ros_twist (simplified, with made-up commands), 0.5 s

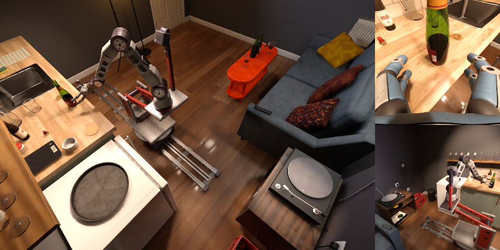R -125 -469 410, -59 -64 -49, -74 68 0, 119, tips 18 -68 147, 18 67 146, -18 67 146, -18 -67 146. Base. Camera 1185 -578 1342, -42 41 -81, 73 68 -4

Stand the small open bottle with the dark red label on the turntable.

twist: {linear: {x: -0.029, y: -0.033, z: -0.012}, angular: {x: 0.00, y: 0.00, z: 0.00}}
gripper: {position: 0.099}
thumb: {thumb_x: 0.000, thumb_y: 0.026, thumb_z: 0.000}
index: {index_x: 0.000, index_y: -0.023, index_z: 0.000}
middle: {middle_x: 0.000, middle_y: -0.023, middle_z: 0.000}
ring: {ring_x: 0.000, ring_y: 0.023, ring_z: 0.000}
cmd_vel: {linear: {x: 0.000, y: 0.000}, angular: {z: 0.000}}
